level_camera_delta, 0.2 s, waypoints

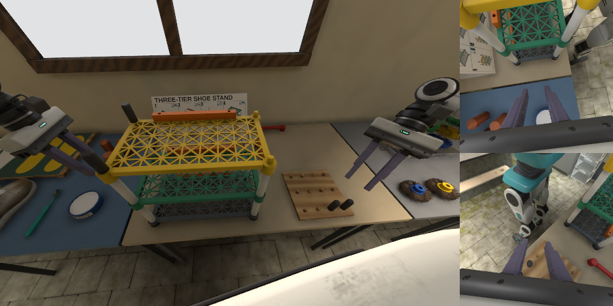R 364 369 238, -49 76 -43, -66 0 75, 40. L -411 365 286, 26 96 1, 6 0 -100, 38. Base. Head -15 47. Camera 583, 0 73 68, 100 0 0

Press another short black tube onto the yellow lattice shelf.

R513585502501504499500 L500500501500500500500 B500500500
